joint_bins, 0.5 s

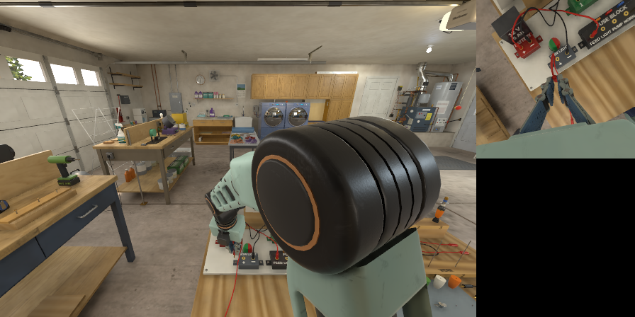R joints -40 14 -16 115 -15 39 54, 481 155 162, 30 -10 -95, -31 -95 1, 10. Torso joints 324. Base. Camera 13 136 681, 94 1 -34, 1 -100 0

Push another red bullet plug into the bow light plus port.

62 163 59 147 36 71 251 0 128 128 128 128
